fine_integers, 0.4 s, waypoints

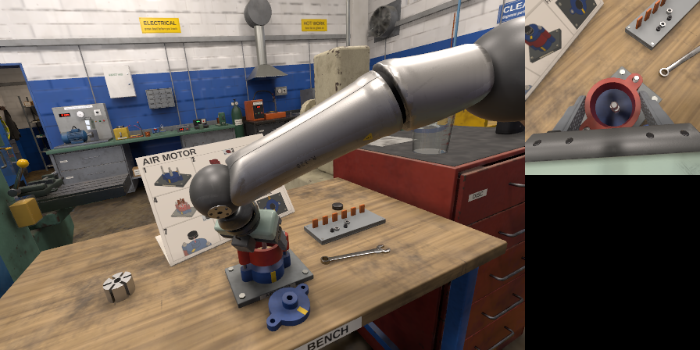R 583 -350 88, -30 -55 -78, -87 48 0, 77. Base. Camera 623 102 377, -11 -95 -29, -98 15 -11
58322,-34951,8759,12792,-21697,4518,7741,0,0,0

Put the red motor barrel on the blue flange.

58346,-34922,7875,12819,-21658,4569,6718,-2,-1,0
